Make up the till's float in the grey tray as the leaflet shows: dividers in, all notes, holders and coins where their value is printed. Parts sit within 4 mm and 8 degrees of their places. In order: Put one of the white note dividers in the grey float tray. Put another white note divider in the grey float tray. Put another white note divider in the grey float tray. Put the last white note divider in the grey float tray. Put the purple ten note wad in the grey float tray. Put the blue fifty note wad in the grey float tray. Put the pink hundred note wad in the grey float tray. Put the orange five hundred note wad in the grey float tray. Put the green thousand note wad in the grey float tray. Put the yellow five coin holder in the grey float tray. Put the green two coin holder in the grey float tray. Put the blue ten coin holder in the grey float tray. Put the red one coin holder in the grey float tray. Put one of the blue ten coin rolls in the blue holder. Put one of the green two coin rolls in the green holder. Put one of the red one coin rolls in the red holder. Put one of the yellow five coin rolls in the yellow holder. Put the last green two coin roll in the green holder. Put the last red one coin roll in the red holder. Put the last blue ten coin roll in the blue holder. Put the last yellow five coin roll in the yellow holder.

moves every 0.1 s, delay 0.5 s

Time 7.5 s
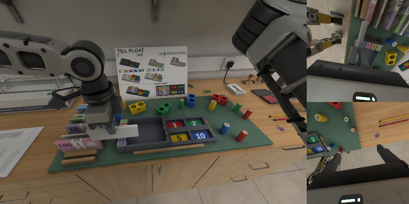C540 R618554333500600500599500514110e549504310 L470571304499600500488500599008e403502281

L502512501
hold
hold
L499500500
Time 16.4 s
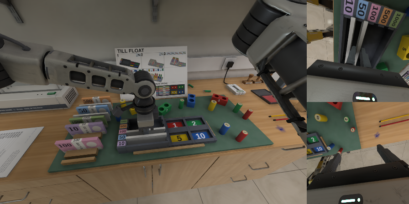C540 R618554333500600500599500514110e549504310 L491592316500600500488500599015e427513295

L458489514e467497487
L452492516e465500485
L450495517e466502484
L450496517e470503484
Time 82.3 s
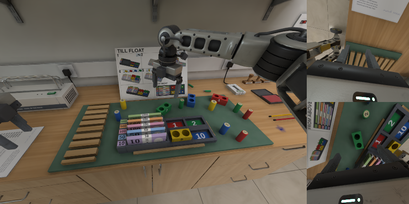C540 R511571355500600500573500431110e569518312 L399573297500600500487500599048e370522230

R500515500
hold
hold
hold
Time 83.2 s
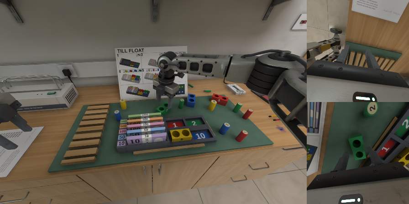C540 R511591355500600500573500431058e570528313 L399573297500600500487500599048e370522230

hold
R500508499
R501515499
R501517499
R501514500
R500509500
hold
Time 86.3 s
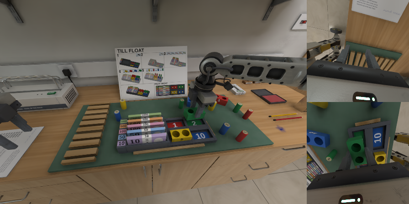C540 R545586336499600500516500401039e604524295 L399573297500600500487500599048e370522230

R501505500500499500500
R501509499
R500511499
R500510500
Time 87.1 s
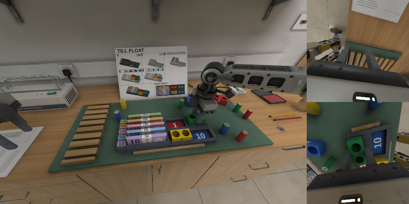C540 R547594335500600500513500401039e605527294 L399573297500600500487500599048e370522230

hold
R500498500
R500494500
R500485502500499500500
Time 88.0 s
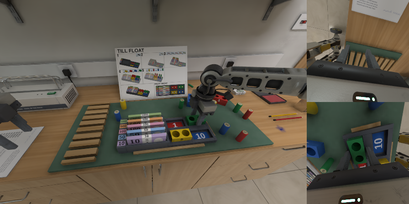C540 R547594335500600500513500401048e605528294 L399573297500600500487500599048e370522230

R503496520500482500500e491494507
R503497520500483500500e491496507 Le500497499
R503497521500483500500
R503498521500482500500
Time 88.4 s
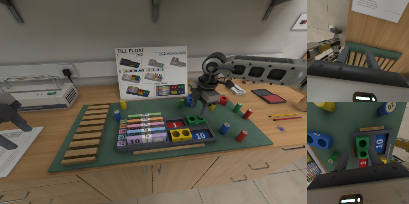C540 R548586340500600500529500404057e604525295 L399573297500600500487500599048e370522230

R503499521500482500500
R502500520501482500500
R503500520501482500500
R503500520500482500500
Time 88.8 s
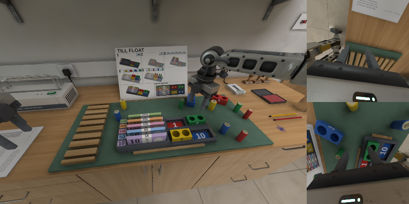C540 R549584349500600500553500415057e600524298 L399573297500600500487500599048e370521230

R503502520500483500500
R503503520500483500500
R503504521501482500500
R502506520501482500500
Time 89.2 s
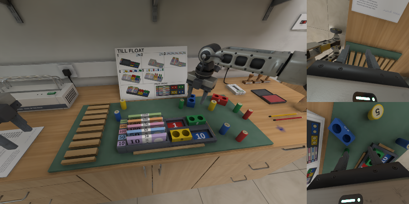C540 R550584358500600500574500432057e595524302 L399573297500600500487500599048e370521230

R502512517500485500500
R502516513500489499500
R501511507
R500504502501498500500
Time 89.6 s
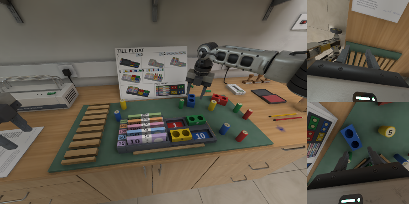C540 R551585367500600499588500453057e590526305 L399573297500600500487500599048e370521230

hold
R501500500
R501501500
R501507500
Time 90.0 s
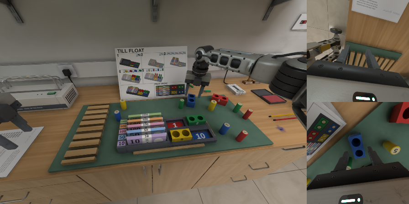C540 R552590373500600499596500472057e583528308 L399573297500600500487500599048e370521230

R500514500
R500517500
R500515500
R500509500
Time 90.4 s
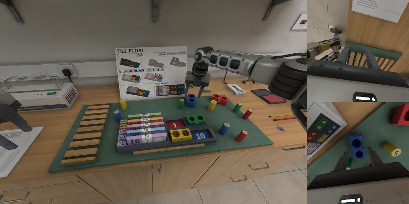C540 R552590374500600500596500473057e583529309 L399573297500600500487500599048e370521230

hold
hold
R500500500500500500460
R500500500500500500460
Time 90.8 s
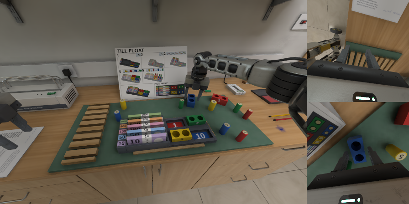C540 R552596373500600500596500472057e583531309 L399573297500600500487500599048e370521230

R500500500500500500460
R500500500500500500490
R500498500500500500490
R500487496500502500490
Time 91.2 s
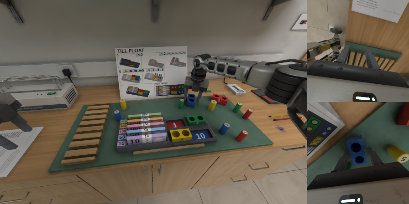C540 R552598374500600500596500472057e583532309 L399573297500600500487500599048e370521230

R499476491500505500500
R499475482500511500500
R498481474499516500500
R499487469499519500500e523490487
R498491468500519500500e522490486
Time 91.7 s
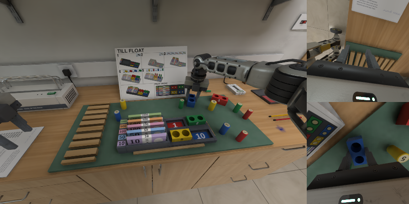C540 R552597373500600500596500472039e583532309 L399573297500600500487500599048e370521230

R498493469500519500500
R498495469499519500500
R498495469499519501500
R498496469500519501500
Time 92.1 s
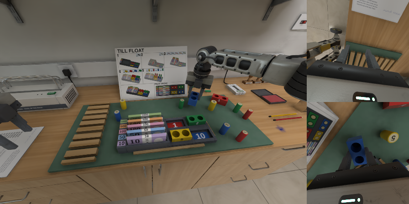C540 R551588365500600500589500455039e590528305 L399573297500600500487500599048e370521230

R498497469500518500500
R498499469499518500500
R498500469499519500500
R498500469499519500500
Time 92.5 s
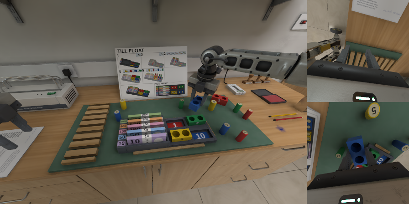C540 R551585351500600500573500432039e599524299 L399573297500600500487500599048e370521230

R498501469500519500500
R498502469500519500500
R498506470499519500500
R498510472499517500500
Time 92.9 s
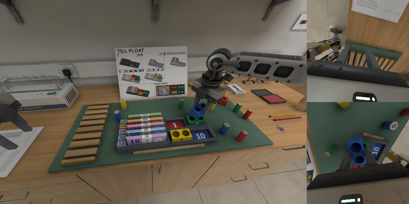C540 R550584338500600500552500415039e605524293 L399573297500600500487500599048e370521230

R499515481500511500500e505503494
R500516491500505500500e503502497
R500511498
hold
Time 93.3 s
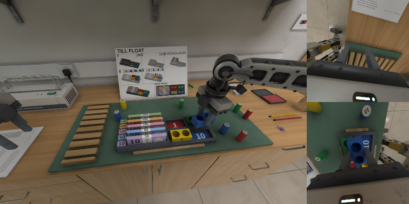C540 R549584325500600501526501404039e610525288 L399573297500600500487500599048e370521230

hold
R500500500
hold
R500502500
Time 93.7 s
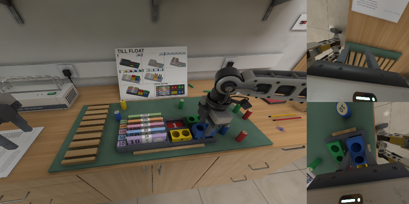C540 R549591318500600500512500401039e613526286 L399573297500600500487500599048e370521230

R500505500
R500509500
R500511500
R500510500
R500506500500500500510
R500503500500500500509
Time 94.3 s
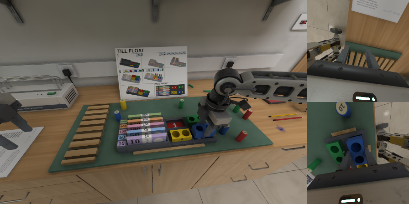C540 R549591318500600500513500401039e612527286 L399573297500600500487500599048e370521230

hold
hold
hold
R500498500
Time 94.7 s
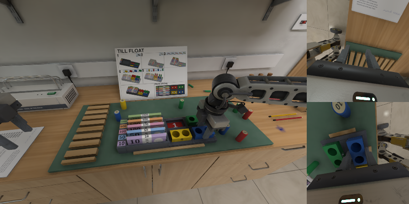C540 R549595318500600500513500401039e612528286 L399573297500600500487500599048e370521230

R500494500
R501485502500501500500
R505477506500502500500
R514478518500506500500
R523485530500510500509
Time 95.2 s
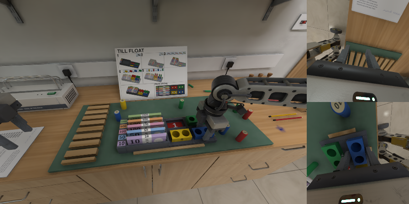C540 R549596318500600500513500401048e612528286 L399573297500600500487500599048e370521230

R530490538500513500500
R532493542500515500500
R533495543500515500500e496497505
R534497543500515500500e493497509
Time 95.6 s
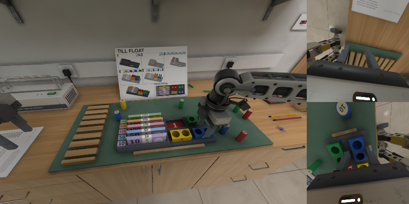C540 R550590319500600500511500401048e613527285 L399573297500600500487500599048e370521230

R534498544501515500500e491497511
R534500544501515499500
R534501544501515499500
R533502543500515500500
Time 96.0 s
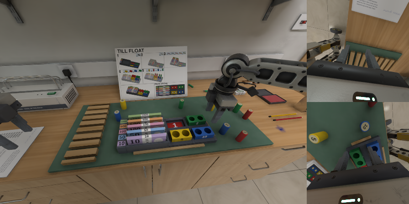C540 R561585334500600500493500400057e613526285 L399573297500600500487500599048e370521230

R531505541500514500500
R528507538501513499500
R522512529501510499500
R515516520501506499500
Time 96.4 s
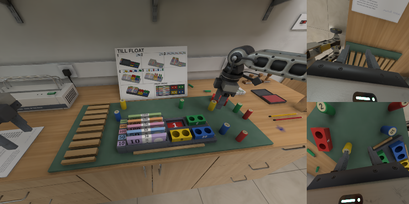C540 R576584353500600500471500404057e609525289 L399573297500600500487500599048e370521230

R508513511501503499500
hold
R500501501
hold
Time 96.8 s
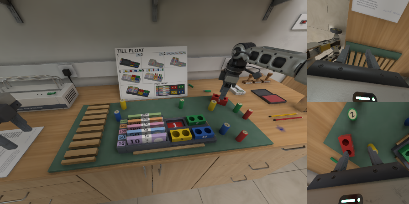C540 R589586370499600499452499413057e599526299 L399573297500600500487500599048e370521230

R500501501
R500506501
R500513501
R500517501
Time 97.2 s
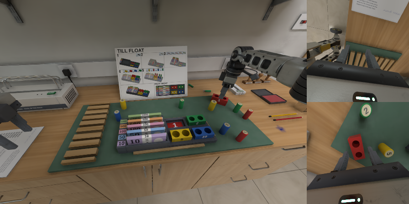C540 R593590375500600500446500416057e593529304 L399573297500600500487500599048e370521230

R500516500
R500510500
hold
hold
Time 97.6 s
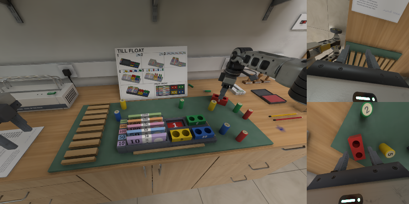C540 R593592376500600500446500416057e592530304 L399573297500600500487500599048e370521230

R500500500500500500460
R500500500500500500460
R500500500500500500460
R500500500500500500490
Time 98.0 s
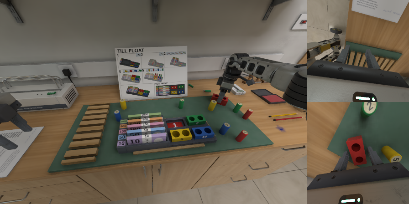C540 R593597376500600500446500416057e591533304 L399573297500600500487500599048e370521230

R500499500500500500490
R500487500500500500490
R500472500
R493467495500498500500
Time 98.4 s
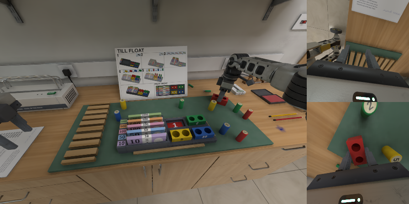C540 R593597376500600500446500416039e591533304 L399573297500600500487500599048e370521230

R483470489500495500500
R471477482500492500500
R461484475499489500500
R455489472499487500500
R454493471499487501500e508492493
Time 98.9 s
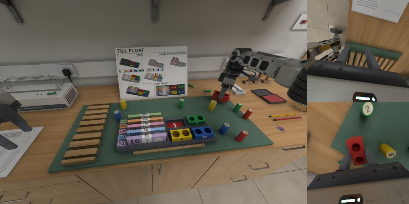C540 R593590376500600500447500415039e592530304 L399573297500600500487500599048e370521230

R453496470499487501500
R453498470499487501500
R453500471500487500500
R453502471500487500500
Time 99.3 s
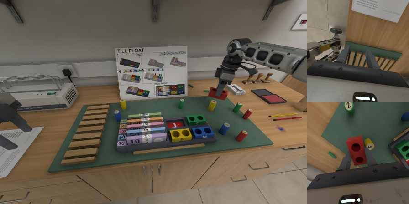C540 R579581367501600500459501409039e599525299 L399573297500600500487500599048e370521230

R453503471499486500500
R453504471499486501500
R453506471500487501500
R455509472500488500500e482499513
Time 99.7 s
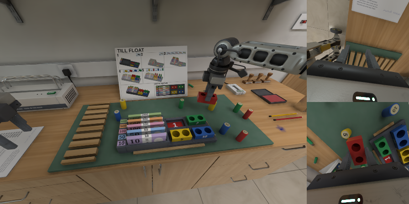C540 R560579355500600500477500403039e602522296 L399572297500600500487500599048e370521230

R461512476499489500500e481499513
R469514481499491501500
R481517488500495501500
R493519495500498500500
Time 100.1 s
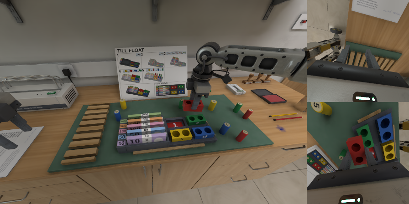C540 R540581342500600500497500400039e599522299 L399572297500600500487500599048e370521230

R499514499
hold
hold
hold
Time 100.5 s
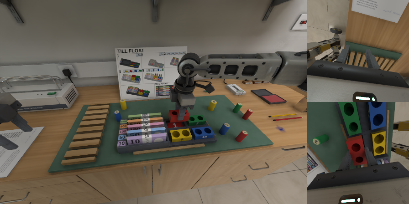C540 R524586332500600500512500401039e591523304 L399573297500600500487500599048e370521230

R500502500
R499505500
R499509500
R500511500
R500510500
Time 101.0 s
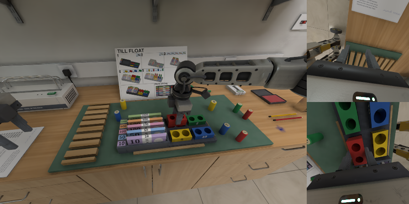C540 R524591332500600500512500401039e590525305 L399573297500600500487500599048e370521230

R500507500500500500510
R500503500500500500509
hold
hold
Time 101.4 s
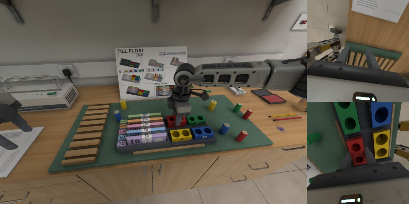C540 R523594332500600500512500401039e589526306 L399573297500600500487500599048e370521230

hold
R500498500
R500494500
R501485500
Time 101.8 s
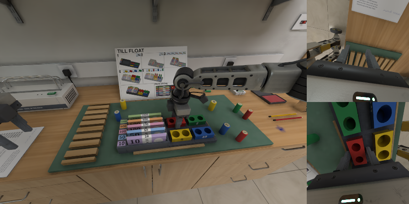C540 R523596332500600500512500401048e589528306 L399573297500600500487500599048e370521230

R505478499
R517477497
R529481495500500500495
R540485493
R545487492
R547490491
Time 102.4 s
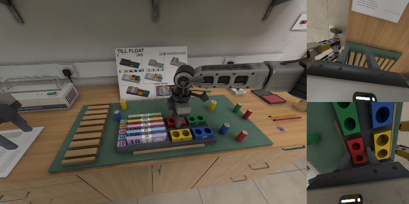C540 R523593332500600500512500401048e589526305 L399573297500600500487500599048e370521230

R547493491
R548495491e529500464
R548497491
R545500491
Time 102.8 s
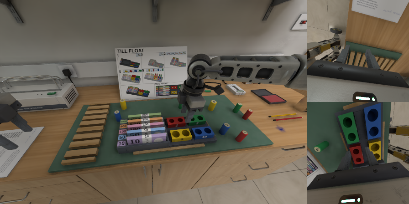C540 R535585330500600500512500401043e599523299 L399573297500600500487500599048e370521230

R540503493
R529510495
R518514497
R509511499
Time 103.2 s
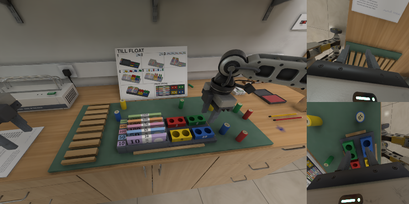C540 R555581326500600500512500401043e614523284 L399573297500600500487500599048e370521230

hold
hold
hold
R500508500
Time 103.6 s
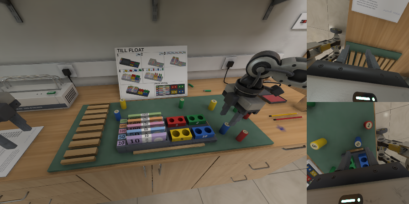C540 R572582323500600500512500401043e621526271 L399572297500600500487500599048e370521230

R500516500
R500519500
R500516500
R500510500
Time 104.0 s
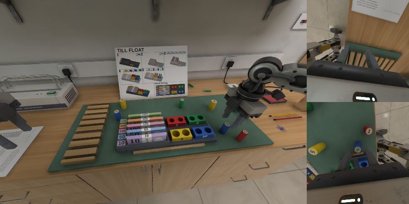C540 R574585323500600500512500401043e622527269 L399572297500600500487500599048e370521230

hold
hold
R500499500500500500460
R500500500500500500460
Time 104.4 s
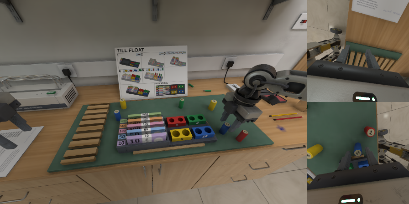C540 R574591323500600500512500401043e622528270 L399572297500600500487500599048e370521230

R500500500500500500471
hold
R499498500
R497488499
